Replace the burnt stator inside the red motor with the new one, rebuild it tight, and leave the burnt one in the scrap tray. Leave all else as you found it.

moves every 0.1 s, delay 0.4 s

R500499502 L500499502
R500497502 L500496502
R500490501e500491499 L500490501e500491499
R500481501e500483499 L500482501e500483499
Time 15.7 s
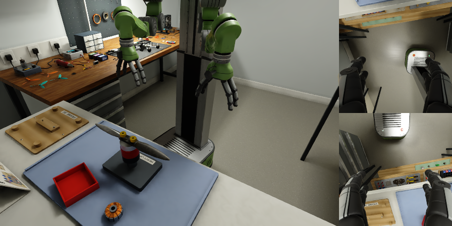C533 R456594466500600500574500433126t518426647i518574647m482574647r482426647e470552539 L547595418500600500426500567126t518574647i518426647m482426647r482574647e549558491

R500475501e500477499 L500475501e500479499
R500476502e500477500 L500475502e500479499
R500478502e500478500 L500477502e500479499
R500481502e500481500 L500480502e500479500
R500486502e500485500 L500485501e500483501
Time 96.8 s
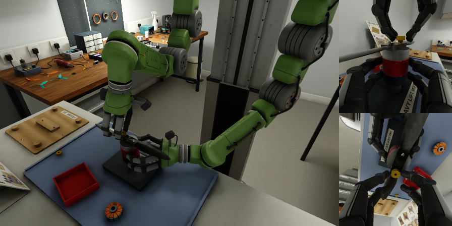C533 R463596369481598504482500402022t518481647i518519647m482519646r482481646e505562432 L473615365400500503503500600049t518532646i518467646m482466646r482533646e594578397

R501500500500497500500t500501499i500499499m500495500r500504500 Li501547479m501548477r501454479
R501500500500497500500t500505498i500495498m500497499r500503499 Li501547479m501548477r501454479
R501500500500495500500t500511496i500486495m500489496r500511496 Li501547480m501548478r501454480
R501499499500491500500t500517493i500478491m500482491r500518492 Li501547480m501548478r501454480
R501499498500479500500t500518492i500476489m500482491r500518491 Li501547479m501548477r501454479
R501499496500465500500t500519492i500475489m500487493 Li501547479m501548477r501454479
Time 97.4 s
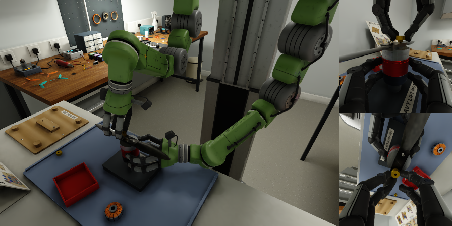C533 R463596369480598503485500401016t518484648i518517647m482514647r482485646e505562432 L473615365400500503503500600049t519532646i518467646m482466646r482533646e594578398

R502499495500453500500 Li501547479m501548477r501454479
R504499494500446500500t500518492 Li501547480m501548478r501454480
R505499495500442500500r500512494 Li501547480m501548478r501454480
R506499496499441500500 Li501547479m501548477r501454479
R507500497500442500500 Li501547479m501548477r501454479
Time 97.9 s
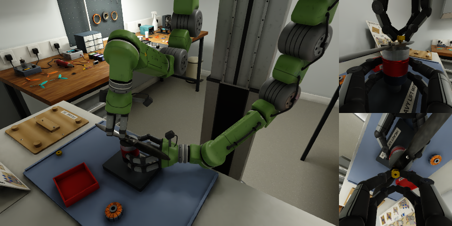C533 R463596368480598498509500400013t518486647i518515646m482505643r482494643e506563434 L473615365400500503503500600049t519532646i518467646m482466646r482533646e594578398

R508499498500442500500 Li501547479m501548477r501454479
R508499500500441500500 Li501547479m501548477r501454479
R508499502500441500500 Li501547480m501548478r501454480
R508499504500441500500e494482495 Li501547480m501548478r501454480e500501500
R507499505500441500500e494479493 Li501547479m501548477r501454479e500502500
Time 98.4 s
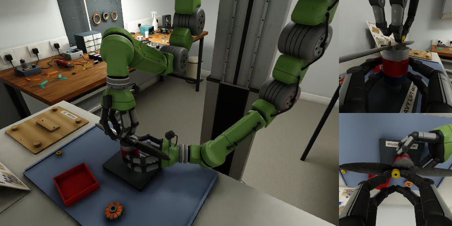C533 R465596364493598482594500466013t518486647i518516647m482505643r482494643e506562438 L473615365400500503503500600049t519532646i518467646m482466646r482533646e594578398

R506499506500441500500e493478492 Li501547479m501548477r501454479e500502500
R505499507500442500500 Li501547479m501548477r501454479
R503499508500441500500 Li501547480m501548478r501454480
R501499508500441500500 Li501547480m501548478r501454480
R500499508500441500500e496483490 Li501547479m501548477r501454479
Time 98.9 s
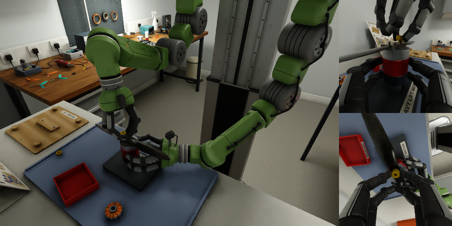C533 R470596365514598486573500568013t518486647i518515647m482505643r482494643e503554436 L473615365400500503503500600049t519532646i518467646m482466646r482533646e595578398

R499499508499442501500e498488491 Li502547479m501548477r502454479e499499499
R497499507499444500500e500493493 Li502547479m501548477r502454479
R497499506500451500500e500493494 Li502547480m501548478r502454480e500501500
R498499503500470500500 Li502547480m502548478r502454480
R499499502 Li502547479m502548477r502454479
